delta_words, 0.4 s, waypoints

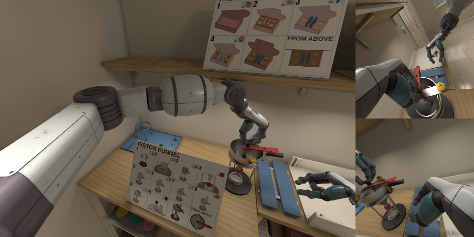R 491 520 329, -68 65 34, 46 0 89, 10, tips 21 37 153, 23 80 154, 8 54 93. L 316 405 473, 2 100 -1, -100 2 -6, 19, tips 22 -38 153, 30 -78 155, 5 -77 155. Base. Camera 695, 0 52 85, 100 0 0

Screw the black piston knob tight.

R right 0 tipaway 0 open 1t500500500i500500500m500500500 L right 0 ccw 15 open 4t500503500i500497499m500496499 B500500500
